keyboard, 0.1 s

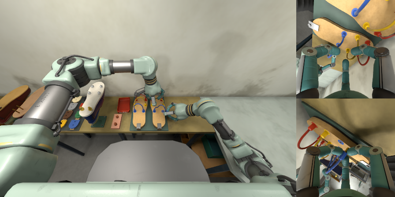R 113 529 338, -63 70 34, -25 23 -94, 12, tips 0 -16 132, 11 6 132, -11 7 132. L 43 461 383, 19 98 -1, -82 17 55, 29, tips 0 23 132, 20 -11 133, -20 -11 133. Base. Head 0 49. Camera 581, 0 75 66, 100 0 0

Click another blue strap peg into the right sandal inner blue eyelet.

R> x12
